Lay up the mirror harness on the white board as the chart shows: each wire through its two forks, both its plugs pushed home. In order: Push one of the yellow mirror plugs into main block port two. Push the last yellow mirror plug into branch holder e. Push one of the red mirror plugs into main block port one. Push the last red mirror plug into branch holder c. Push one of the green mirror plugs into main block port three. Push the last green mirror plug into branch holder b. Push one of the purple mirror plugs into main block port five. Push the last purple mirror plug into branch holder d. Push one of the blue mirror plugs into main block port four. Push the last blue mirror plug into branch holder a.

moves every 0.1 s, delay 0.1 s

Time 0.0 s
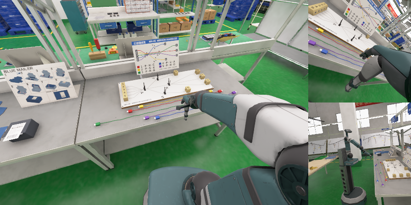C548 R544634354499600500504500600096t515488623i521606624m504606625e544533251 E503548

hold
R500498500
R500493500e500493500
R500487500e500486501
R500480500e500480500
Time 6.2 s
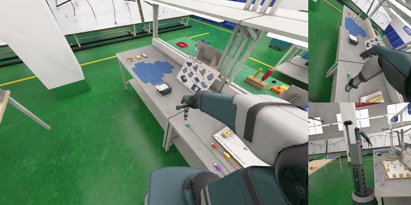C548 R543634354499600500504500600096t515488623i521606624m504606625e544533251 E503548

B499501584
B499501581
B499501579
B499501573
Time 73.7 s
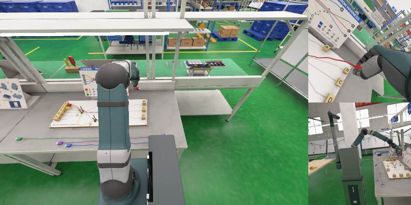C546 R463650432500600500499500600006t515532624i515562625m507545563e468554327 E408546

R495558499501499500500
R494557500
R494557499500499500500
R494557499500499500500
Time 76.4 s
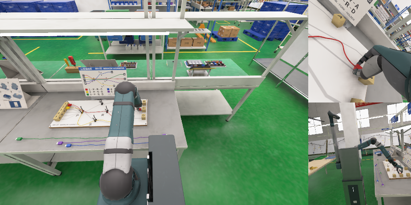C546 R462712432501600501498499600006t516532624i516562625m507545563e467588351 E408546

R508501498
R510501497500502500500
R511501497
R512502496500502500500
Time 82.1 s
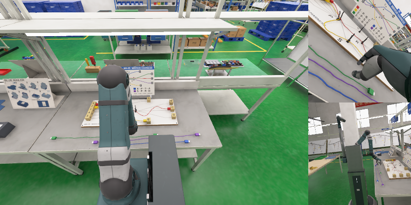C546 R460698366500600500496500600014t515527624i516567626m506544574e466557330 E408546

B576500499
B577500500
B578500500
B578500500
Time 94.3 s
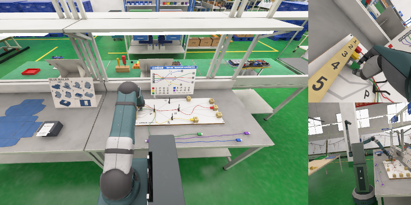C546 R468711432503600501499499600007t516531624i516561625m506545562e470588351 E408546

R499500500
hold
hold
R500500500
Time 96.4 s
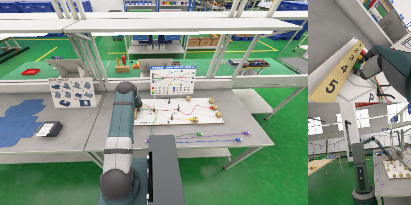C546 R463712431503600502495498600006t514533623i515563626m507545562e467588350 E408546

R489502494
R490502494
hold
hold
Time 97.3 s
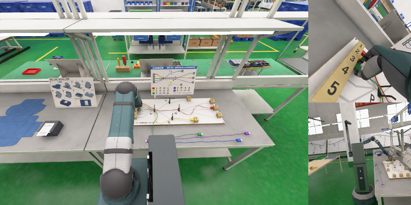C546 R463712432502600501496499600008t510531623i515564626m507545562e468588351 E408546

R502497501500500500500
R502489501
R501479500499501501500t499500500i499506501
R500468495499502501500i499503500
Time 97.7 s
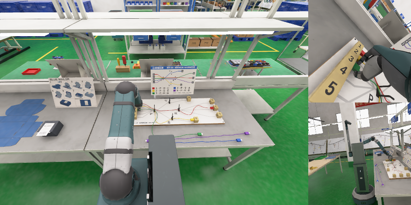C546 R464710432503600501496499600013t510529623i515568626m507545562e468587350 E408546

R501463486499502501500t502498501i500499500m500499504
R501470472500502501500t503498501i500497499m500498507
R502482459t504498501i500496499m500499508
R503493450499501500500t503499501m500498504
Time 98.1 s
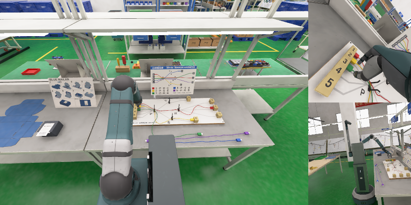C546 R464697426501600501498499600014t511528623i515569626m507544566e468574344 E408546

R504498446m500499503
R504501445499501500500i500499500m500500502
R504502444t501500500m500500502
R503503444499501500500
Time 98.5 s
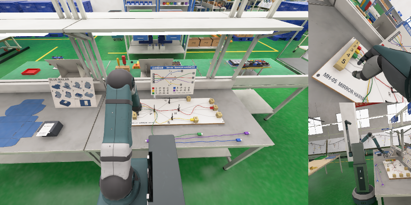C546 R465695405501600500500500600013t514527624i515567625m507542571e469564336 E408546

R503504445499501500500m500501502
R503505447499501500500
R503505450
R502505457499501500500
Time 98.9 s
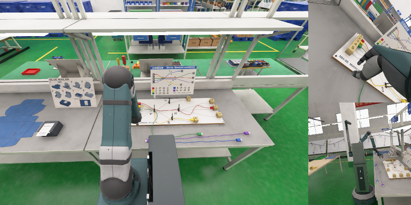C546 R467696382501600500501500600013t515527624i515567625m507543573e469558331 E408546

R502504465
R501503480
hold
R500501500500500500500m499500501
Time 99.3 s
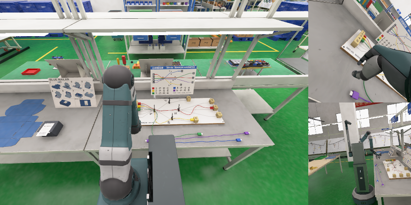C546 R467698367501600500502500600014t515527624i515567625m507543573e470557330 E408546

hold
hold
hold
B496500500
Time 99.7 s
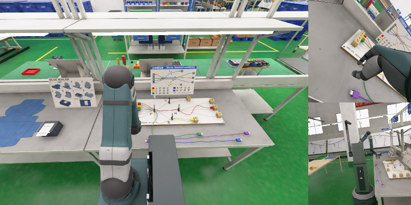C546 R467698367501600500502500600013t515527624i515567625m506543574e470558330 E408546

B488500500
B479500500
B471500500
B463500500
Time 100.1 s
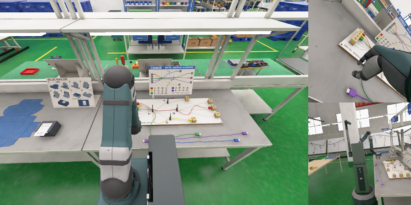C546 R468698367501600500502500600013t515527624i515567625m506543574e469558330 E408546

B455500501
B449500501
B443500500
B438500500
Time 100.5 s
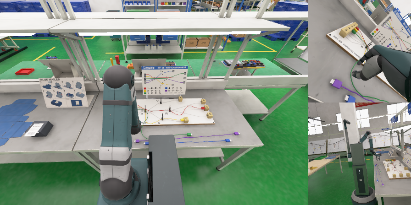C546 R468698367501600500502500600013t515527624i515567625m506543574e467558330 E408546

B433500500
B430500501
B428500501
B427500501
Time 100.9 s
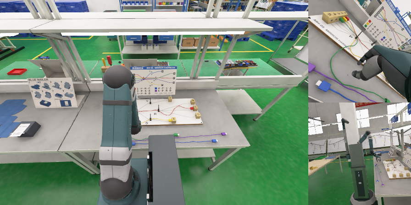C546 R467698367501600500502500600013t515527624i515567625m506543574e466558330 E408546

B427500500
B427500500
B429500500
B433500501
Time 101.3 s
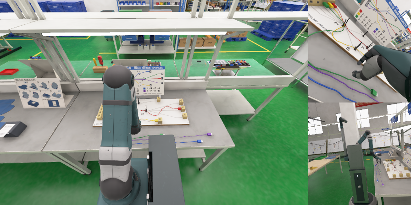C546 R467698367501600500502500600013t515527624i515567625m506543574e466558330 E408546

B437500501
B442500500
B448500500
B455500500
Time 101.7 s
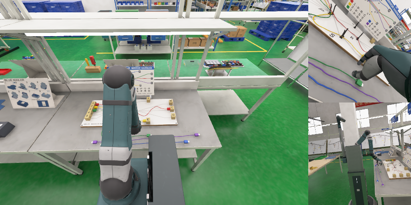C546 R467698367501600500502500600013t515527624i515567625m506543574e467558330 E408546

B462500500
B470500500
B478500500
B487500500
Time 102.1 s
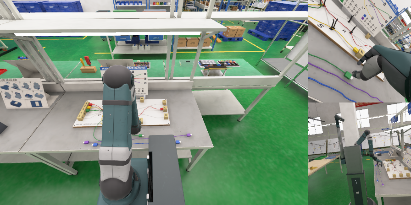C546 R467698367501600500502500600013t515527624i515567625m506543574e468558330 E408546

hold
hold
hold
hold
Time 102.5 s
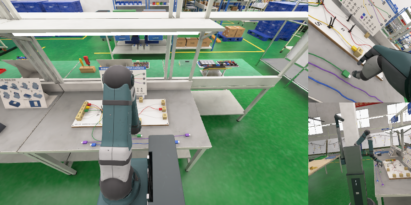C546 R467698367501600500502500600013t515527624i515567625m506543574e470558330 E408546

R500511500t500498500i500501500
R499523500
R498532501t500499500
R498534501
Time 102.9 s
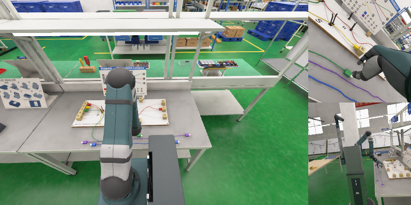C546 R467704367501600500502500600015t515525624i515568625m506543574e470562334 E408546

R499532500
R500527500
R500521500
R500515499
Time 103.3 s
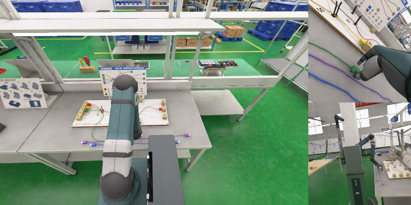C546 R467717367500600500502500600016t515525624i515568625m506543574e470575344 E408546

hold
R500502499
R500500500
hold
Rt500505500i500496500
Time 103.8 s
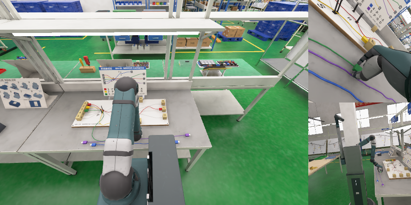C546 R467720367500600500502500600015t515525624i515568625m506543574e470579347 E408546

hold
Ri500496500
Rt500504500i500496500
Rt500499500i500498500
Rt501512496i502488496m500500499
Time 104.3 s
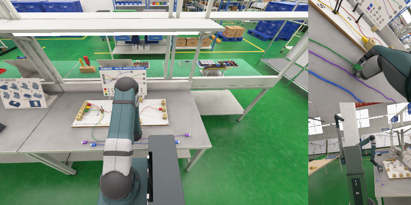C546 R467720367500600500502500600009t515530624i515565625m506543574e470579347 E408546

Rt503526490i504475490m500500497
Rt504536483i506466483
Rm500500497
Ri507466483m500500497
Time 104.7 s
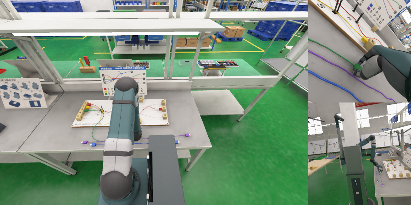C546 R467720367500600500502500600006t515532624i515562625m506543572e470579347 E408546

Rt505534484m500500497
Rm500500497
hold
R500497500m500500497
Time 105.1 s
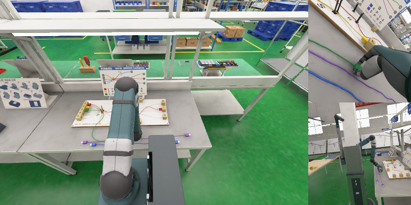C546 R467720367500600500502500600006t515532623i515562625m506543568e470579347 E408546

R500485502500500500500
R499470505m500500497
R499459513
R500456521
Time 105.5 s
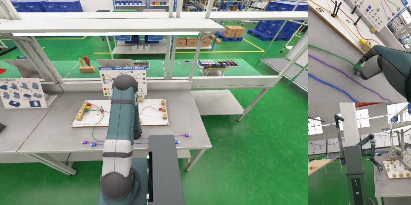C546 R467714368500600500502500600006t515532623i515562625m506543565e470573343 E408546

R500461525m500501499
R499469522
R499482513500499500500
hold
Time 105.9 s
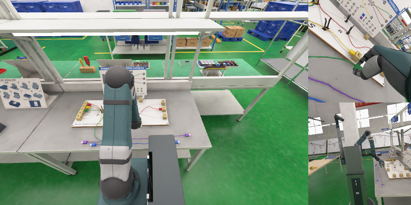C546 R466698377500600500502500600006t515532623i515562625m506544563e469558331 E408546

hold
R500501500500500500500
R500500500
hold
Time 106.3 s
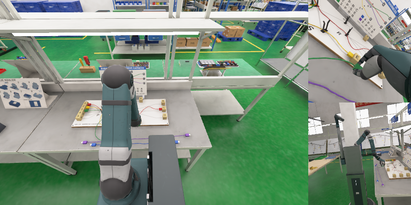C546 R466696378501600500501500600006t515532623i515562625m506544563e469557330 E408546

hold
hold
B496500500
B486500500
B471500500
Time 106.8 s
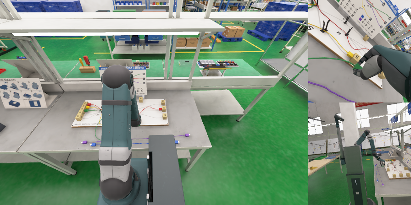C546 R467696379501600500501500600006t515532623i515562625m506544563e469557330 E408546

B457500500
B446500499
R501500500 B441500499
B439500499
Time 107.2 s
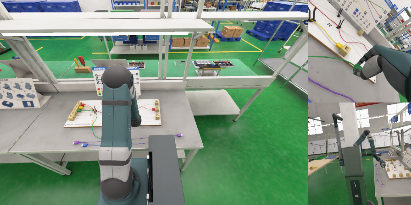C546 R467696379501600500501500600006t515532623i515562625m506544563e466557330 E408546

B442500499
B450500499
B462500500
B476500500
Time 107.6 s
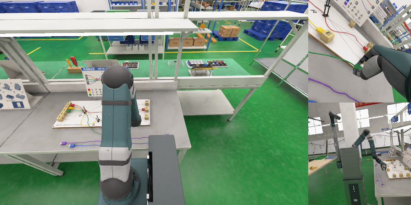C546 R466696378500600500501500600006t515532623i515562625m506544563e466557330 E408546

B490500500
hold
hold
hold
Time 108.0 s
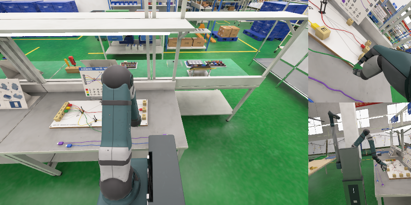C546 R467696379501600500501500600006t515532623i515562625m506544563e470557330 E408546

hold
hold
hold
hold
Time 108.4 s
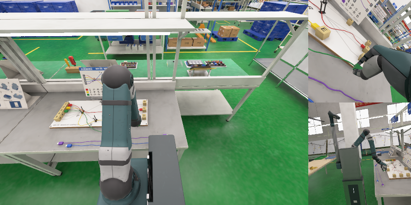C546 R467696379501600500501500600006t515532623i515562625m506544563e469557330 E408546

R497485499500499500500
R494470499500498500500
R490456498500498500500
R488449498500497500500
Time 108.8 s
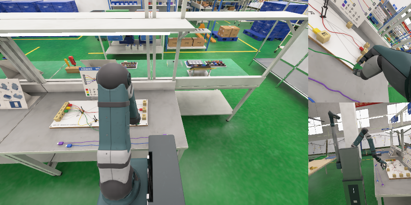C546 R465688378501600500499500600006t515532623i515562625m506544563e469553325 E408546

R488445498500497500500
R488445498499497500500
R487445498499497500500
R487444499500497500500
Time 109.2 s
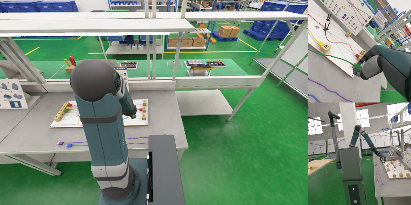C546 R460665377501600500495500600006t515532623i515562625m506544563e467540303 E408546

R487444499500497500500
R487445498499496500500
R487445498499496500500
R487445500500497500500
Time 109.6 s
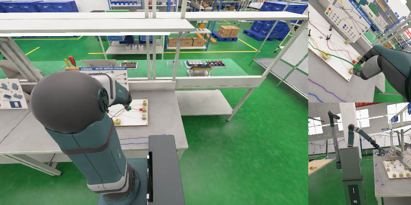C546 R455642377501600500490500600006t515532623i515562625m506544563e467535282 E408546

R489447506500498500500
R493452515
R499464530499501500500
R505478543499503500500
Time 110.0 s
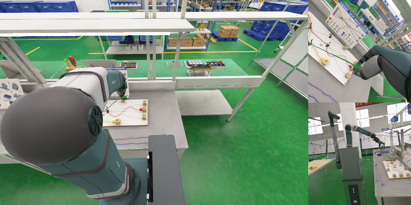C546 R452621381501600500488500599006t515532624i515562625m506544563e468534271 E408546

R510490552500504500500
R512498555501504500500
R512501556501503500500
R510502556501503500500
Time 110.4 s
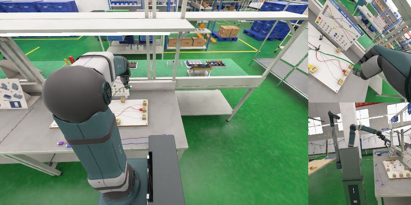C546 R456617402501600499493501600006t515532624i515562625m506544563e467535287 E408546

R508504556
R508508555501502500500
R512518546501502500500
R516529535501503500500
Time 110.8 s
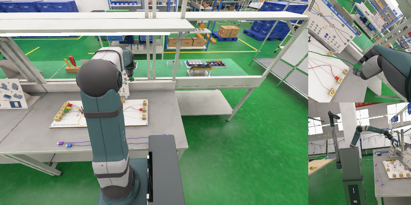C546 R459619424501600499496501600006t515532624i515562625m506544563e467542308 E408546

R521540521502504500500
R523548509502504500500
R521553505501504500500
R516554507
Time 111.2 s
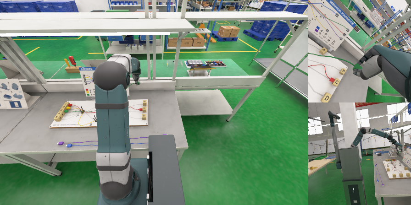C546 R467636432501600500501500600006t515532624i515562625m506544563e469550321 E408546

R508555512
R500554515
R493552517501499500500
R490551519501498500500
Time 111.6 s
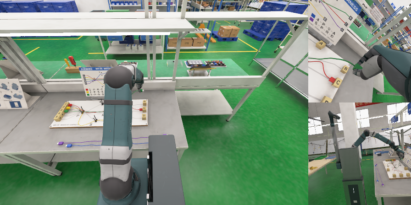C546 R469659438500600499502501600006t515532624i515562625m506544563e470559332 E408546

R489552520501498500500
R489552521501498500500
R489551521502498500500
R488551520502498500500
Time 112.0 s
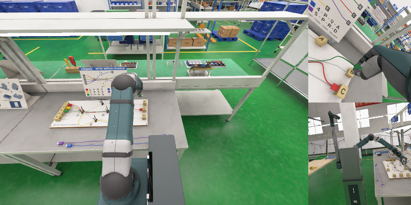C546 R465681446501600500499500600006t515532624i515562625m506544563e469575344 E408546

R489550519501498500500
R491549516501498500500
R494544510
R497537504
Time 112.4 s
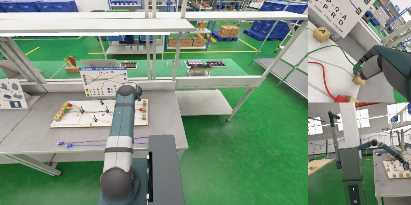C546 R461702453501600500497500600006t515532624i515562625m506544563e467594353 E408546

R501526502501500500500
R503517501
R503508500
hold
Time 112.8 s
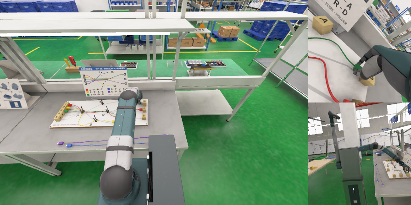C546 R462712454501600501497499600006t515532624i515562625m506544563e467605355 E408546

hold
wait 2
R501500500
R503500500
R504500500500501500500
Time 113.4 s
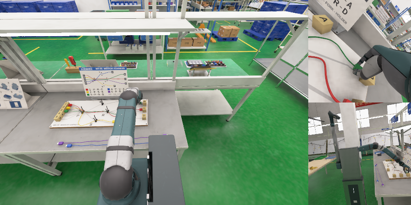C546 R462712454501600501497499600006t515532624i515562625m506544563e467605355 E408546

R505500500
R505500500500501500500
hold
hold
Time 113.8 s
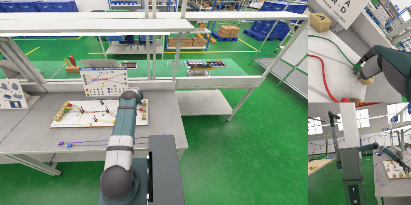C546 R464712454501600501498499600006t515532624i515562625m506544563e468605355 E408546

hold
R504500499
R506501499500501500500
R508501498
R510501497500501500500
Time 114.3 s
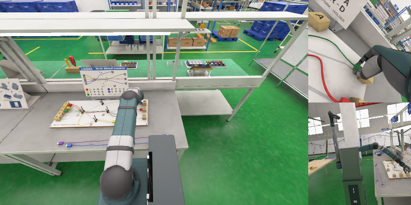C546 R465712454501600501499499600006t516532624i516562625m506544563e468605355 E408546

R511501496500502500500
R512502495
R515502495499502500500
R515502495
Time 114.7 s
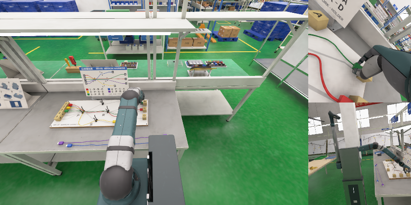C546 R467712454501600502500498600005t517534623i516564625m506544563e470605355 E408546

R512503495
hold
hold
R503501499t499517494i502480493
R497500502499500500500t499500500i500499500
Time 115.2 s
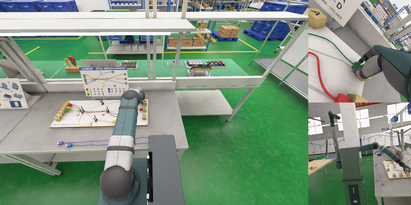C546 R468712453501600502500498600005t520534623i516564626m506544563e470604355 E408546

R497499502t500498500i501502500
R499500501500500500500t500497500i501504500
R499500501
R498498500i500501500
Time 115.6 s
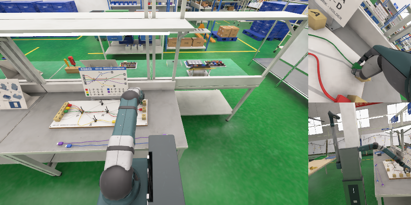C546 R466712454501600501500499600010t520530624i516566626m506544563e469605355 E408546

R498489500t500501499
R499477500
R500463500499500500500
R501455497t499498501m500499504
